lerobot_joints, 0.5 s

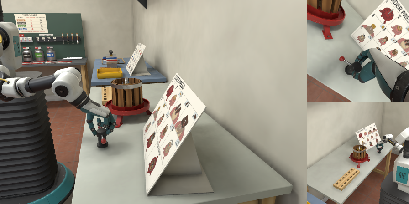R joints 33 52 66 61 -70 -27, 520 -595 69, 0 0 -100, 99 12 0, 32, tips 15 24 124, 24 71 125, 5 70 125, -9 40 59, -21 40 54. Torso joints 291. Base. Camera 548 -1387 454, 21 92 -33, 98 -22 0
{"j1.pos": 33.4, "j2.pos": 52.2, "j3.pos": 66.4, "j4.pos": 61.2, "j5.pos": -69.8, "j6.pos": -26.8, "grip.pos": 33, "thumb_x.pos": 15.2, "thumb_y.pos": 24.0, "thumb_z.pos": 124.1, "index_x.pos": 23.7, "index_y.pos": 70.6, "index_z.pos": 125.1, "middle_x.pos": 5.2, "middle_y.pos": 70.4, "middle_z.pos": 124.8, "ring_x.pos": -9.5, "ring_y.pos": 40.2, "ring_z.pos": 59.2, "little_x.pos": -21.1, "little_y.pos": 39.7, "little_z.pos": 53.9, "t1.pos": 291.2, "forward.pos": 0.0, "left.pos": 0.0, "turn_left.pos": 0.0}

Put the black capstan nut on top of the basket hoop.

{"j1.pos": 38.8, "j2.pos": 49.4, "j3.pos": 81.5, "j4.pos": 53.0, "j5.pos": -82.4, "j6.pos": -11.2, "grip.pos": 18, "thumb_x.pos": 16.1, "thumb_y.pos": 45.8, "thumb_z.pos": 117.7, "index_x.pos": 22.2, "index_y.pos": 59.0, "index_z.pos": 122.2, "middle_x.pos": 5.8, "middle_y.pos": 58.8, "middle_z.pos": 120.8, "ring_x.pos": -10.0, "ring_y.pos": 41.6, "ring_z.pos": 56.5, "little_x.pos": -21.4, "little_y.pos": 41.7, "little_z.pos": 51.1, "t1.pos": 291.5, "forward.pos": 0.2, "left.pos": 0.1, "turn_left.pos": 0.0}
